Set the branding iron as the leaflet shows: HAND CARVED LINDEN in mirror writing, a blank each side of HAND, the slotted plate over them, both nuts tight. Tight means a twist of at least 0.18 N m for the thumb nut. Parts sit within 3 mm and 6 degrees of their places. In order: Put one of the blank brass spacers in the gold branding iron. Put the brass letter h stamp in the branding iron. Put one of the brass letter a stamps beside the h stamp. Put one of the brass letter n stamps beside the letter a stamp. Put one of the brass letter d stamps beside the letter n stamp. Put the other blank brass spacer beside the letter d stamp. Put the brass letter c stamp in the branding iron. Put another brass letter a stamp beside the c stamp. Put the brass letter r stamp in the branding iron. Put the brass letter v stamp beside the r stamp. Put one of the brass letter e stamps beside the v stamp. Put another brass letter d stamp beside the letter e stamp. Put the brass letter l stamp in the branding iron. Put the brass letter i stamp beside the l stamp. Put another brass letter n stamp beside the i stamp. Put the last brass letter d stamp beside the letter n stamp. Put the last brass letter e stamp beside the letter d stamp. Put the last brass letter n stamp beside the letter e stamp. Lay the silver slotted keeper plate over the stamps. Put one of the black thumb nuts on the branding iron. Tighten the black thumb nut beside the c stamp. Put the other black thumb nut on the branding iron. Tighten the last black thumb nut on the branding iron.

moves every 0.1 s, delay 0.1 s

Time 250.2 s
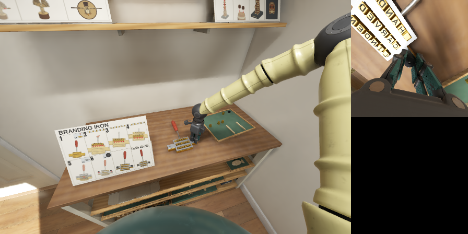C540 R530656379499600500568500573022e597510331

R499500500500558500500e463479497
R499500500500558500500
R499500500500558500500e458481497
R499500500500558500500
R499500500500557500500
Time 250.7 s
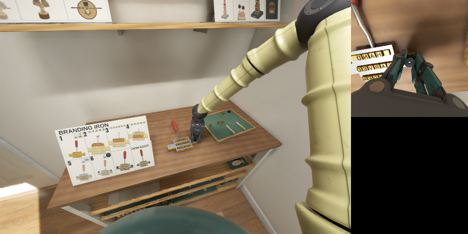C540 R530656379499600500596501474022e577499330

R499500500500557500500e458488495
R499500500500558500500
R499500500500558500500
R499500500500556500515e463495496
R499500500500538500509
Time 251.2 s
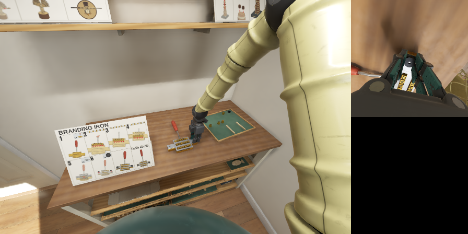C540 R530656379499600501522501402022e554492327

R499500500500515500500
R500500500
R500500500500498499500
R500500500500480499500
R500500500500457500500
